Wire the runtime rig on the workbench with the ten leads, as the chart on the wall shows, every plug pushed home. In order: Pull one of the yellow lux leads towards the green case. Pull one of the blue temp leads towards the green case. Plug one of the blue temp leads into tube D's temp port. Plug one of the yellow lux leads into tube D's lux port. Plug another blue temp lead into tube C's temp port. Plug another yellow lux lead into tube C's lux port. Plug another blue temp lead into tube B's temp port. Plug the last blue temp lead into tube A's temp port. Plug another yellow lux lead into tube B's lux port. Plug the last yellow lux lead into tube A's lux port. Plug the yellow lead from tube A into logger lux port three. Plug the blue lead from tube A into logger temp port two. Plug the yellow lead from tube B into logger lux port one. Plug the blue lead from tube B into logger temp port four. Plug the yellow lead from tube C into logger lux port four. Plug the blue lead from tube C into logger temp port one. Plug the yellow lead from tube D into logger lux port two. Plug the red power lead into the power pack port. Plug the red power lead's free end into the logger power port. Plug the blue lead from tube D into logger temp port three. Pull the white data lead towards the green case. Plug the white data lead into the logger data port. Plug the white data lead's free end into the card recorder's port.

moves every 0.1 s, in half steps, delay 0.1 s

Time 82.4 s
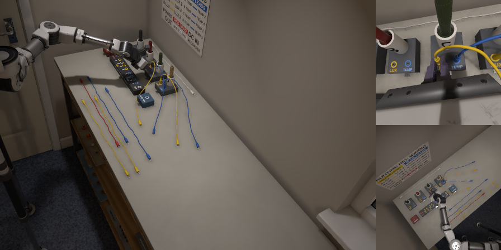C544 R477790655552576539561500420010e358726621

hold
hold
R498504500e500496500
R498510500
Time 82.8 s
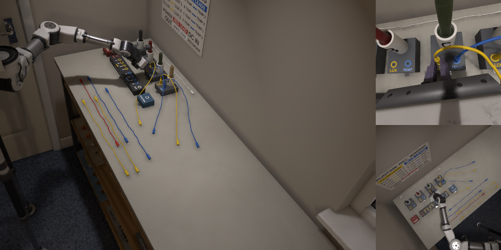C544 R477790655551577539561500420010e359725621

R498512500
hold
R498506500
R500502502
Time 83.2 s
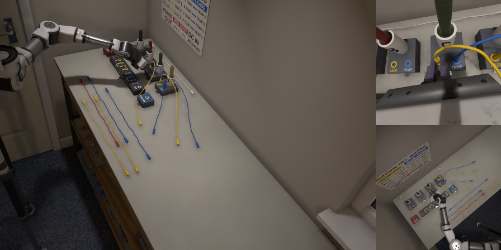C544 R477790655552576540560500420010e358725621

hold
hold
R500500500500500500511
hold
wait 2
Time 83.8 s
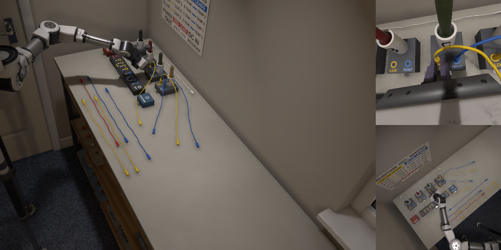C544 R477790655551577539560500420010e359725621

hold
R500502500
hold
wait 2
R489482492
